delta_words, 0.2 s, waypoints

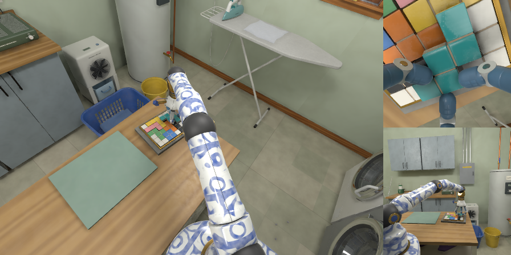R -12 760 642, 0 100 -2, 22 2 97, 27, tips 0 -25 133, 18 11 132, -15 10 132. Base. Camera 805, 8 79 61, 100 -9 0

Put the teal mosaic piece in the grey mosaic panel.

R right 6 down 3 away 4 cw 3 close 15t500507496i493495496m506495496
